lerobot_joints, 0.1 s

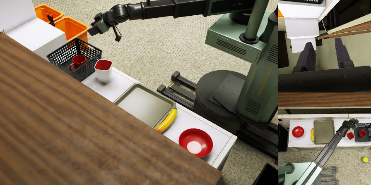R joints -52 128 128 -33 -44 39, 592 576 780, 74 33 -58, -44 90 -6, 42. Torso joints 417. Camera -316 1333 1546, 43 -53 -73, -78 -63 0
{"j1.pos": -51.9, "j2.pos": 128.2, "j3.pos": 128.2, "j4.pos": -33.4, "j5.pos": -44.2, "j6.pos": 38.5, "grip.pos": 44, "t1.pos": 417.0}

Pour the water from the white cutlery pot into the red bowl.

{"j1.pos": -51.9, "j2.pos": 127.8, "j3.pos": 127.8, "j4.pos": -33.9, "j5.pos": -43.8, "j6.pos": 38.9, "grip.pos": 44, "t1.pos": 389.1}
